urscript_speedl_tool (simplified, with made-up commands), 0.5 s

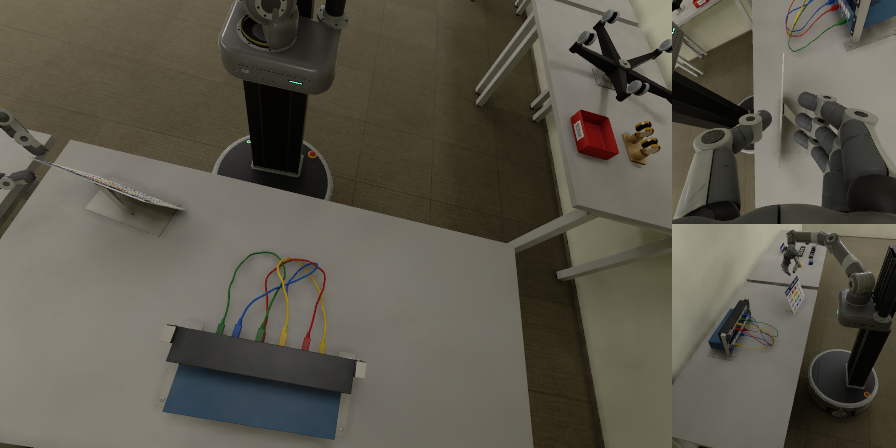R -495 567 339, 77 64 0, -30 37 -88, 32, tips 0 -29 176, 30 27 178, 0 26 178, -30 26 178. Base. Camera 820, 16 90 41, 98 -18 0

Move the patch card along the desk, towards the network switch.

speedl(in_tool([-0.047, 0.000, 0.115, 0.00, 0.00, 0.00]), a=5)
rq_move(202)
set_thumb([0.000, 0.000, 0.000])
set_index([0.000, 0.000, 0.000])
set_middle([0.000, 0.000, 0.000])
set_ring([0.000, 0.000, 0.000])
set_base([0.000, 0.000, 0.000])
